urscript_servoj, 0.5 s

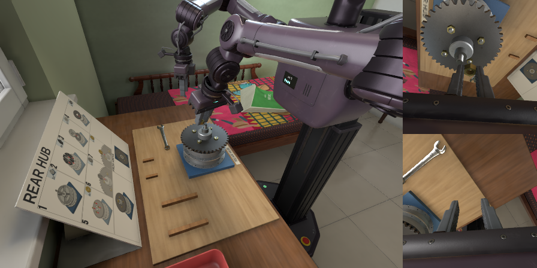R joints 142 58 -136 116 -79 22 -10, 424 -302 169, 0 0 -100, -50 -86 0, 36. L joints 114 25 -100 109 -62 16 106, 440 -44 192, 10 -34 -93, 96 26 1, 18. Torso joints 664. Base. Camera 633 459 552, -28 -74 -61, -94 34 2
servoj([2.4765, 1.0158, -2.3770, 2.0309, -1.3812, 0.3867, -0.1764]) # right
rq_move(172) # right
servoj([1.9953, 0.4286, -1.7380, 1.9097, -1.0799, 0.2727, 1.8550]) # left
rq_move(213) # left
set_torso([0.664])
set_base([0.000, 0.000, 0.0000])

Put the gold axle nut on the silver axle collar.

servoj([2.4772, 1.0147, -2.3761, 2.0311, -1.3818, 0.3873, -0.1755]) # right
servoj([1.9917, 0.4124, -1.7227, 1.9489, -1.0790, 0.2574, 1.9083]) # left
rq_move(235) # left
